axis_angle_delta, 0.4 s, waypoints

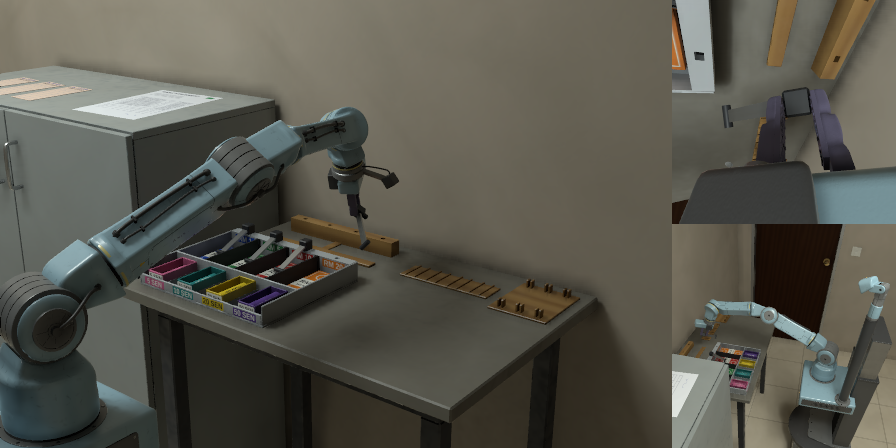R 815 -10 138, 30 9 -95, 84 45 31, 20. Base. Camera -616 -1133 724, 73 60 -32, 63 -78 -1

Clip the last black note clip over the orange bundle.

position: -3.3 -0.5 -0.1; rotation: 0.84 0.42 -0.33 25.4; gripper: 0.0
base: 0.0 0.0 0.0
